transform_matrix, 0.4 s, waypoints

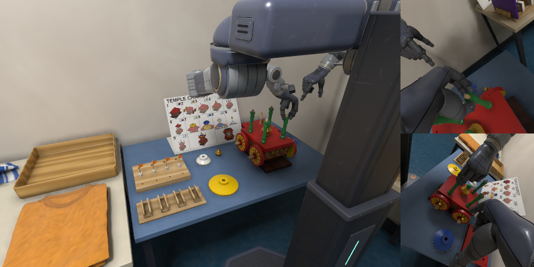R 424 -420 242, 0 0 -100, 0 100 0, 71, tips 15 -12 123, 16 105 124, 6 43 79, -10 41 66, -22 39 59. L 357 -223 198, 0 -1 -100, -1 100 -1, 15, tips 15 -32 124, 24 -62 125, 6 -63 125, -10 -43 56, -22 -42 51. Base. Camera -343 458 625, 82 -30 -49, -35 -94 -2
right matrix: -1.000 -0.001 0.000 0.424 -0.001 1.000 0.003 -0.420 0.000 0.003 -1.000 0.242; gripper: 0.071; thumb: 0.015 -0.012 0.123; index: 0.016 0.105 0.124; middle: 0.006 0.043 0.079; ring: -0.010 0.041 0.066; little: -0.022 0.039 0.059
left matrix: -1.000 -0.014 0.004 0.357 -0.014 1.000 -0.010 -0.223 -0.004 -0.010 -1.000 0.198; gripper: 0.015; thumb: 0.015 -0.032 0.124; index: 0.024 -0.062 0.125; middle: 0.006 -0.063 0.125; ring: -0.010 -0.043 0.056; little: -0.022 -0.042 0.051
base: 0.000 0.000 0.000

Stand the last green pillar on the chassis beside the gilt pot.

right matrix: -1.000 0.017 -0.001 0.428 0.017 1.000 0.004 -0.418 0.001 0.004 -1.000 0.239; gripper: 0.060; thumb: 0.015 0.001 0.124; index: 0.015 0.090 0.125; middle: 0.006 0.044 0.074
left matrix: -1.000 -0.014 0.004 0.357 -0.014 1.000 -0.009 -0.222 -0.004 -0.009 -1.000 0.196; gripper: 0.001; thumb: 0.016 -0.044 0.120; index: 0.023 -0.056 0.123; middle: 0.006 -0.057 0.122
